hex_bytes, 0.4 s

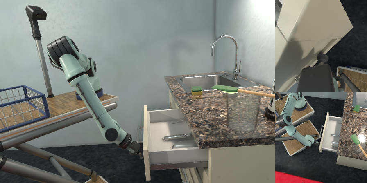R -19 491 706, 67 74 -4, -52 43 -74, 40. Camera 509, -3 26 97, 100 10 0

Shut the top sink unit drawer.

A7D5E3AF3800800800000
